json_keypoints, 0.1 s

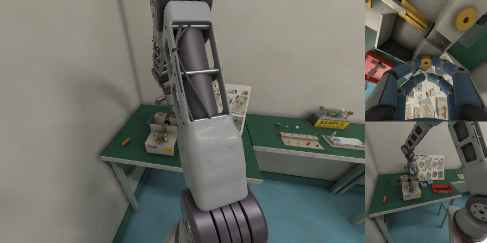R 722 -380 946, -12 -26 -96, 91 -41 0, 19, tips 18 -17 146, 18 18 146, -18 10 144, -18 -10 144. Base. Head -50 37. Camera 270 123 1388, 51 -62 -60, -77 -64 0
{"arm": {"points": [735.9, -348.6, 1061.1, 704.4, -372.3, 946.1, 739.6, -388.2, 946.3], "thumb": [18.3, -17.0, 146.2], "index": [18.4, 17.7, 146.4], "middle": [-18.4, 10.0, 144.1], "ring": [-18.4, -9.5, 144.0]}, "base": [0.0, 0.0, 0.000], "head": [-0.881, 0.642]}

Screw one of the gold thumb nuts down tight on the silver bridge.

{"arm": {"points": [735.9, -348.5, 1060.9, 711.6, -375.5, 946.0, 732.4, -384.9, 946.1], "thumb": [18.3, -4.8, 142.2], "index": [18.4, 0.4, 139.3], "middle": [-18.4, 1.5, 140.4], "ring": [-18.4, -0.2, 140.0]}, "base": [-0.1, 0.1, 0.000]}
